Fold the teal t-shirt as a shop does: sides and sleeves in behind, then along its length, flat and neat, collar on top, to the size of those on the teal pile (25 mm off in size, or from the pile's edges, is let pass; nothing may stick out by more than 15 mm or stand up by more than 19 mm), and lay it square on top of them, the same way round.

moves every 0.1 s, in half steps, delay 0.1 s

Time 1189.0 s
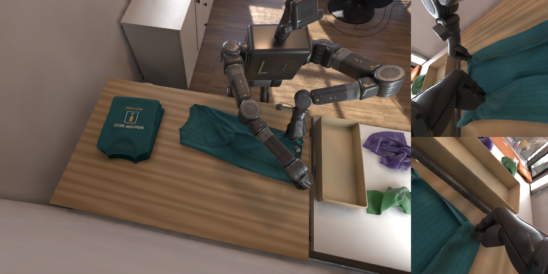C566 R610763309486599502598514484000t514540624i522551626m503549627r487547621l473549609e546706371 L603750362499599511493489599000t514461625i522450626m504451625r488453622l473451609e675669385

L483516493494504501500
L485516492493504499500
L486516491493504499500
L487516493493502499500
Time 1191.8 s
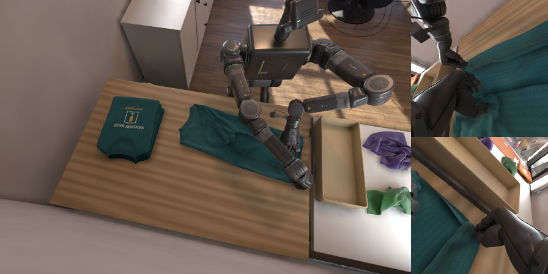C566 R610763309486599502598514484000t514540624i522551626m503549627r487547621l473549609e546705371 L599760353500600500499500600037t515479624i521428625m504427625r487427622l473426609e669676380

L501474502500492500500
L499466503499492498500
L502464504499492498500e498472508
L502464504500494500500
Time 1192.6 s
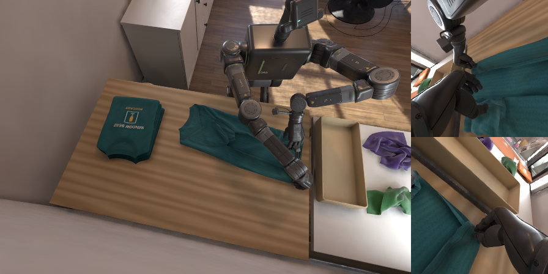C566 R610763309486599502598514484000t514540624i522551626m503549627r487547621l473549609e546705371 L600749354500600500486500599037t515479624i521428625m504427625r487427622l473426609e669669382

L512486510500474500500
L517486511500472500500
L523486513502472499500e496486505
L526486515501474497500
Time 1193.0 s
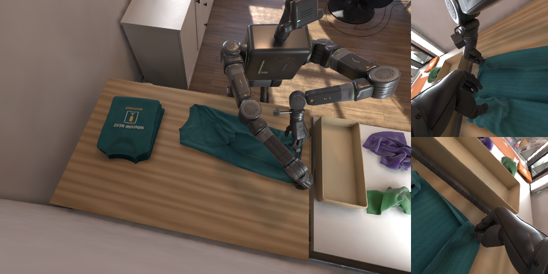C566 R610763309486599502598514484000t514540624i522551626m503549627r487547621l473549609e546705371 L603746355499600500467500595037t515479624i521428625m504427625r487427622l473425609e668667383

L529488516499474498500
L532490517500472500500
L533490519500472500500
L536492522500472500500
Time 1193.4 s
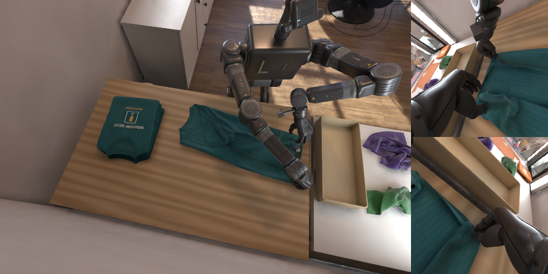C566 R610763309486599502598514484000t514540624i522551626m503549627r487547621l473549609e547705371 L610743358500600500449500586037t515479624i521428625m504427625r487427622l473425609e669665384

L540494524500472500500
L543494525500472500500
L539496522501476497500
L525498514501484497500
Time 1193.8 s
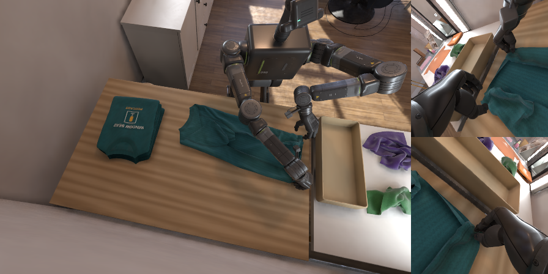C566 R610763309486599502598514484000t514540624i522551626m503549627r487547621l473549609e547705371 L619742363499600499432500573037t515479624i521428625m504427625r487427622l473425609e674665386

hold
hold
hold
hold
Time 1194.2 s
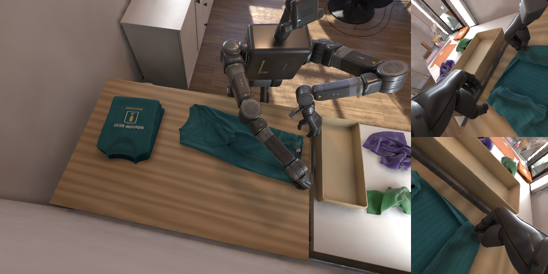C566 R610763309486599502598514484000t514540624i522551626m503549627r487547621l473549609e547705371 L622742365500600500427500568037t515479624i521428625m504427625r487427622l473425609e675665387

hold
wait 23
L493496499500506500500t500502500i500498501m500498500r500498500l500498500e499492503
L488496495500512500500
L485498492500516500500
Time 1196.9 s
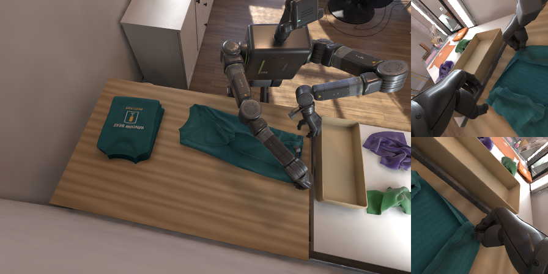C566 R610763309486599502598514484000t514540624i522551626m503549627r487547621l473549609e546706371 L621742364500600500430500572040t515480624i521426626m504426625r487426622l473424609e675664387

L483500489500518500500
L481500490500520500500
L478500489498522501500
L478500489498524501500
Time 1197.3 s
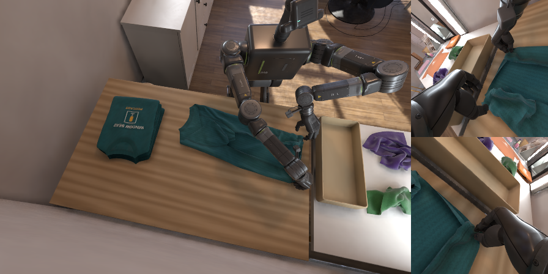C566 R610763309486599502598514484000t514540624i522551626m503549627r487547621l473549609e546705371 L618743362500600500440500580041t515481624i521426626m504425625r487425622l473424609e675664387

L478502489500526500500
L478504489500528500500
L478504489500528500500
L478504489500528500500e503502501
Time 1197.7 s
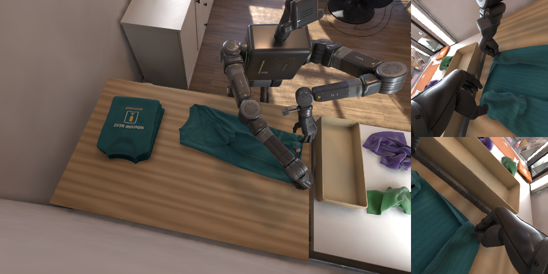C566 R610763309486599502598514484000t514540624i522551626m503549627r487547621l473549609e546705371 L613744359500600500457500590041t515481624i521426626m504425625r487425622l473424609e675666387

L478506489500528500500
L477510490498528501500
L477514490498528501500
L479518491500528500500
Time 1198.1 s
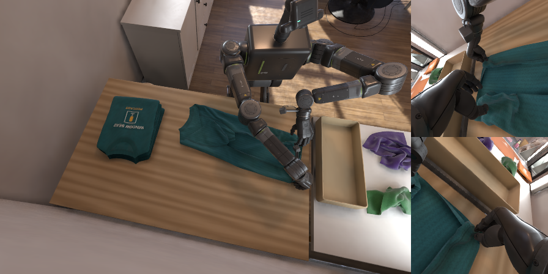C566 R610763309486599502598514484000t514540624i522551626m503549627r487547621l473549609e546706371 L609746356500600500477500597041t515481624i521426626m504425625r487425622l473424609e676667386

L480524492500528500500
L485526497500524500500
L490528498500520500500e504518495
L496530500498514501500e504518495
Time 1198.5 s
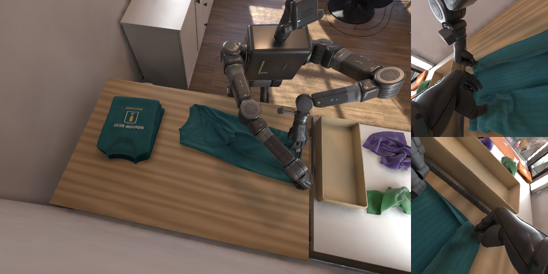C566 R610763309486599502598514484000t514540624i522551626m503549627r487547621l473549609e546706371 L606751354500600500496500600041t515481624i521426626m504425625r487425622l473424609e677671385

L498534501e501522493
L499536503500504500500e500526491
L498532501e495522491
L498518501500502500500
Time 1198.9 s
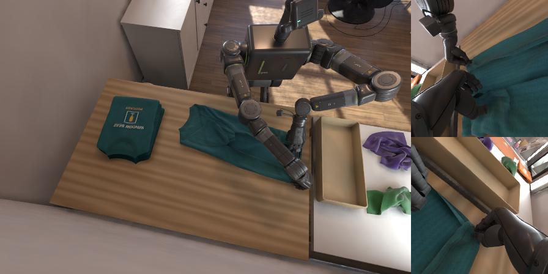C566 R610763309486599502598514484000t514540624i522551626m503549627r487547621l473549609e546706371 L605759354500600500502500600041t515481624i521426626m504425625r487425622l473424609e677675384

hold
L499498503
hold
Lt500497500i500504500m500503500r500503500l500504500
Lt500494500i500506500m500505500r500506500l500506500
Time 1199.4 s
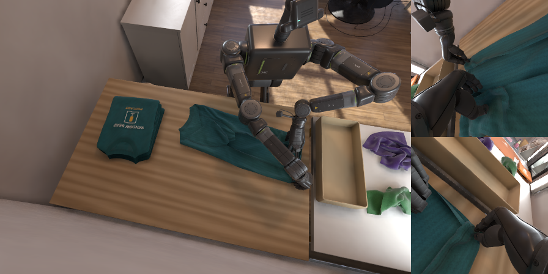C566 R610763309486599502598514484000t514540624i522551626m503549627r487547621l473549609e547705371 L605761354500600500502500600040t515481624i521426626m504426625r487425622l473424609e677677383

Li500507500l500506500
Lt500495500i500507500m500505500r500506500l500505500
Lt500496500i500507500m500505500r500506500l500505500
Lt500496500i500507499m500505500r500506500l500505500
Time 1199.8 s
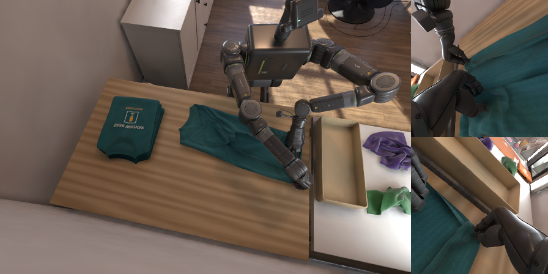C566 R610763309486599502598514484000t514540624i522551626m503549627r487547621l473549609e547705371 L605761354500600500502500600027t515475624i521434626m504432625r487432622l473431609e677677383

Lt500496500i500507499m500505500r500506500l500504500
Lt500496500i500506500m500505500r500506500l500505500
Lt500496500m500505500r500506500l500504500
Lt500495500i500505500m500505500r500506500l500504500
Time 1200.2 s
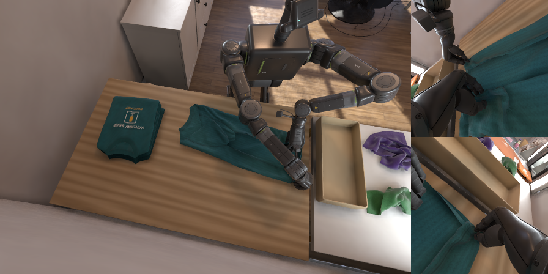C566 R610763309486599502598514484000t514540624i522551626m503549627r487547621l473549609e547705371 L605761354500600500502500600015t515470624i521442626m504438625r487440622l473437609e677677383

Lt500495500i500506500m500505500r500506500l500504500
Lt500495500i500506500m500505500r500506500l500504500
Lt500495500i500506499m500505500r500506500l500504500
Lt500495500i500506498m500505500r500506499l500504500
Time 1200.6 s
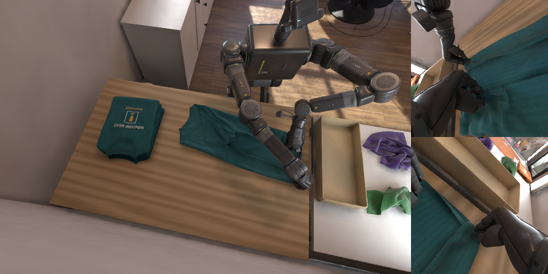C566 R610763309486599502598514484000t514540624i522551626m503549627r487547621l473549609e547705371 L605761354500600500502500600004t515465625i521448626m504444625r487447622l473442609e677677383

Lt500494500m500506500r500505499l500504500
Lt500493499m500506500l500505500
Lt500493499m501506499l500505500
Lt501483494i499508497m501505497l500505500
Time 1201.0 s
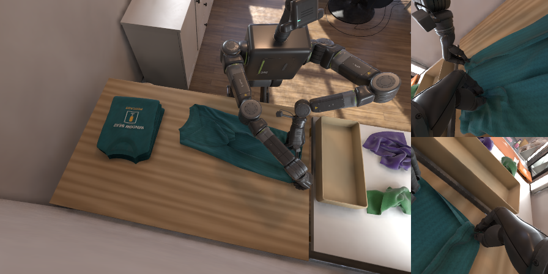C566 R610763309486599502598514484000t514540624i522551626m503549627r487547621l473549609e547705371 L605761354500600500502500600000t515463626i521449626m503449627r487453621l473448609e677677383

Lt503469487i498516494m501508495
Lt505460478i498522489m501511493
Li496522490
Lt504463480
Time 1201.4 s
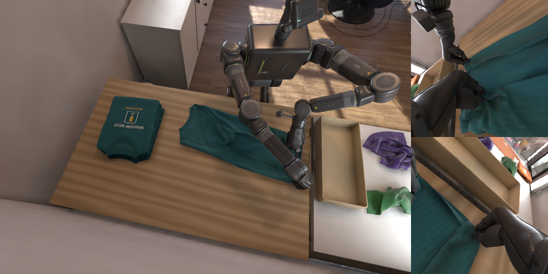C566 R610763309486599502598514484000t514540624i522551626m503549627r487547621l473549609e547705371 L605761354500600500502500600000t515458624i524449626m504449626r487453621l473451609e677677383

L497498504i496522489
hold
Li497523489
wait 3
L499498503
hold
hold
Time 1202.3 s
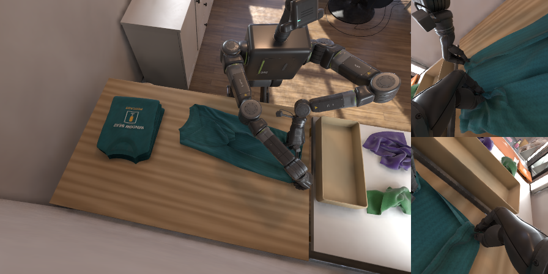C566 R610763309486599502598514484000t514540624i522551626m503549627r487547621l473549609e547705371 L605761354500600500502500600000t514457624i522448626m503449626r487453621l473451609e677677383

L497498504
hold
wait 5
L501490502
L504480503503500501500
